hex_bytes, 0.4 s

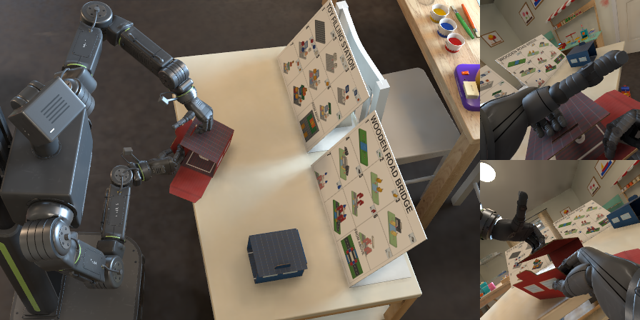R -83 1631 1118, 44 17 88, 89 -22 -40, 0, tips 11 36 104, 19 43 104, 5 45 106, -9 35 47, -18 35 43. L -17 1571 1134, -1 97 -24, -90 9 42, 19, tips 103 -1 27, 17 -32 94, 4 -34 92, -8 -32 89, -22 -37 83. Base. Camera 1680, 6 83 55, 100 -7 0

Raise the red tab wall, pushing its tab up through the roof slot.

7F78C88048927F8B39FFF800800800800800800800800800800800800800800800800800800800800800C41800800800800800800800800800800800800800800800800800800
